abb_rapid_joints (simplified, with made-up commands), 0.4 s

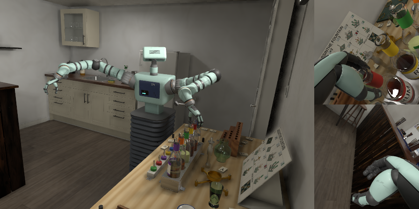R joints 112 99 -117 76 -101 56 -165, 511 -612 1093, 0 0 -100, 87 -50 0, 44, tips 12 11 104, 18 68 105, 3 68 106. L joints -44 120 40 117 99 -98 142, 399 472 1036, -2 5 -100, -36 -93 -4, 44, tips 13 -11 105, 18 -68 105, 3 -68 106. Torso joints 267. Base. Camera 1546 744 1448, -88 -40 -25, -43 90 6
T_ROB_R: MoveAbsJ [111.8,99.0,-117.0,76.2,-100.7,56.4,-164.7], v10, fine, tool0;
T_ROB_R: g_MoveTo 44.4;
T_ROB_R: Set_thumb [12.1,10.8,104.4];
T_ROB_R: Set_index [17.5,67.6,105.2];
T_ROB_R: Set_middle [3.3,68.1,105.6];
T_ROB_L: MoveAbsJ [-43.6,120.2,39.9,117.2,99.3,-97.7,141.6], v10, fine, tool0;
T_ROB_L: g_MoveTo 44.4;
T_ROB_L: Set_thumb [12.7,-10.9,104.6];
T_ROB_L: Set_index [17.6,-68.1,105.4];
T_ROB_L: Set_middle [3.4,-67.7,105.8];
Set_torso [267.1];
Set_base [0.0,0.0,0.0];

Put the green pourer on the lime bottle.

T_ROB_R: MoveAbsJ [111.8,99.0,-117.0,76.3,-100.9,56.4,-164.6], v10, fine, tool0;
T_ROB_R: g_MoveTo 44.5;
T_ROB_R: Set_thumb [12.2,10.7,104.4];
T_ROB_R: Set_middle [3.3,68.9,105.6];
T_ROB_L: MoveAbsJ [-30.7,110.8,44.0,119.4,112.9,-117.4,141.0], v200, fine, tool0;
T_ROB_L: g_MoveTo 44.8;
T_ROB_L: Set_thumb [12.5,-10.7,104.6];
T_ROB_L: Set_index [17.6,-67.9,105.3];
T_ROB_L: Set_middle [3.4,-67.8,105.8];
